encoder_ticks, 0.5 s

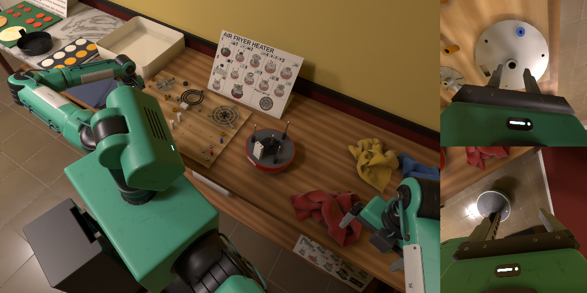R joints 13 116 17 122 -52 101 -144, 350 -406 1287, 0 0 -100, 0 -100 0, 110. L joints 96 105 -112 104 84 -76 -102, 343 661 915, -1 0 -100, -98 20 1, 46. Torso joints 677. Base. Camera -10 -323 1887, 40 43 -81, 74 -67 1
2198,3364,2241,3432,1460,3192,411,110,3146,3243,775,3233,3008,1188,892,46,677,0,0,2048

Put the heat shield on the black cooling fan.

2198,3364,2241,3432,1460,3192,411,110,3125,3224,743,3219,3005,1246,900,46,677,0,0,2048
